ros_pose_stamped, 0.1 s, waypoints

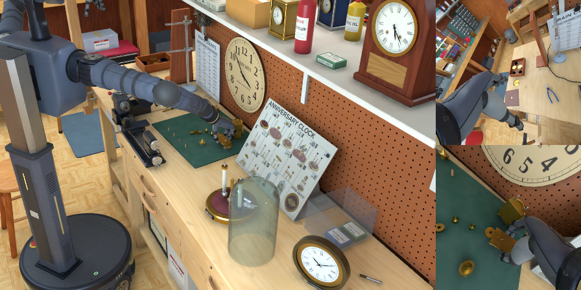R 410 -587 39, 2 -1 -100, 87 -50 2, 39, tips 15 19 124, 23 73 126, 6 74 125, -10 40 61, -21 40 55. L 541 175 456, 0 0 -100, -100 0 0, 96, tips 15 12 123, 21 -106 124, 4 -106 125, -13 -107 122, -28 -104 102. Base. Camera -1114 -1381 1111, 74 40 -54, 48 -88 0
right_pose: {position: {x: 0.4097, y: -0.5875, z: 0.0393}, orientation: {x: 0.865, y: 0.501, z: 0.004, w: 0.008}}
right_gripper: {position: 0.0394}
right_thumb: {thumb_x: 0.0150, thumb_y: 0.0192, thumb_z: 0.1244}
right_index: {index_x: 0.0234, index_y: 0.0733, index_z: 0.1257}
right_middle: {middle_x: 0.0065, middle_y: 0.0739, middle_z: 0.1253}
right_ring: {ring_x: -0.0096, ring_y: 0.0401, ring_z: 0.0607}
right_little: {little_x: -0.0207, little_y: 0.0401, little_z: 0.0549}
left_pose: {position: {x: 0.5408, y: 0.1750, z: 0.4563}, orientation: {x: 0.707, y: -0.707, z: 0.000, w: 0.000}}
left_gripper: {position: 0.0960}
left_thumb: {thumb_x: 0.0151, thumb_y: 0.0120, thumb_z: 0.1231}
left_index: {index_x: 0.0211, index_y: -0.1056, index_z: 0.1242}
left_middle: {middle_x: 0.0040, middle_y: -0.1062, middle_z: 0.1253}
left_ring: {ring_x: -0.0125, ring_y: -0.1069, ring_z: 0.1215}
left_little: {little_x: -0.0281, little_y: -0.1044, little_z: 0.1022}
base: {forward: 0.0000, left: 0.0000, turn_left: 0.000}

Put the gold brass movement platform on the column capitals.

right_pose: {position: {x: 0.4096, y: -0.5866, z: 0.0571}, orientation: {x: 0.865, y: 0.501, z: 0.004, w: 0.008}}
right_gripper: {position: 0.0249}
right_thumb: {thumb_x: 0.0159, thumb_y: 0.0310, thumb_z: 0.1224}
right_index: {index_x: 0.0228, index_y: 0.0673, index_z: 0.1246}
right_middle: {middle_x: 0.0063, middle_y: 0.0684, middle_z: 0.1240}
right_ring: {ring_x: -0.0097, ring_y: 0.0400, ring_z: 0.0584}
right_little: {little_x: -0.0208, little_y: 0.0401, little_z: 0.0525}
left_pose: {position: {x: 0.5406, y: 0.1755, z: 0.4563}, orientation: {x: 0.707, y: -0.707, z: 0.000, w: 0.000}}
